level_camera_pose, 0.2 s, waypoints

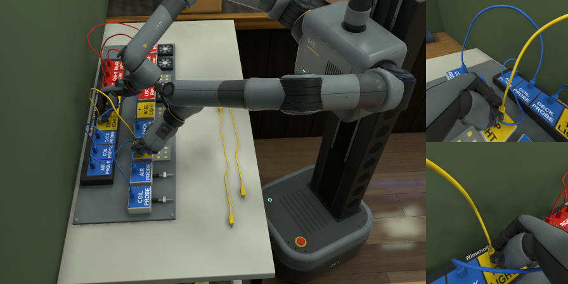R -349 979 1000, -36 80 -47, -71 8 70, 0, tips 15 41 123, 25 60 127, 6 42 121, -14 43 56. L -220 978 883, -55 77 31, 36 -11 93, 0, tips 15 -41 123, 25 -61 127, 6 -43 121, -14 -43 56. Base. Camera 1040, 0 74 67, 100 0 0
R413745500464580453429508570000t500500500i500500500m500500500r500500500 L445745471445577531536489593000t500500500i500500500m500500500r500500500 B500500500

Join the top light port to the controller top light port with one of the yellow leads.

R412744500463581453429508570000t510547467i497461481m500484488 L445744471445578530535488593000t510453467i497538481m500516488
